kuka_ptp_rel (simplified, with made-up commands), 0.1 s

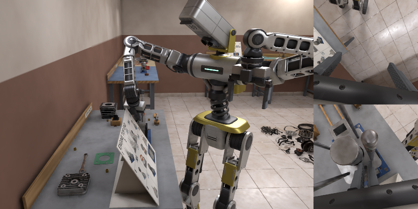R joints -54 127 17 118 -76 69 -162, 260 -359 929, -43 -20 -88, -43 90 1, 8. L joints 144 64 -119 120 -61 98 -128, 330 270 1183, 0 0 -100, 0 100 0, 110. Torso joints 478. Base. Camera 1117 573 1431, -70 -64 -32, -68 73 0

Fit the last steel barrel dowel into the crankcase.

R: PTP_REL {A1 -0.41, A2 0.13, A3 0.09, A4 -0.09, A5 -0.10, A6 -0.28, A7 0.12}
R: GRIP(0.0)
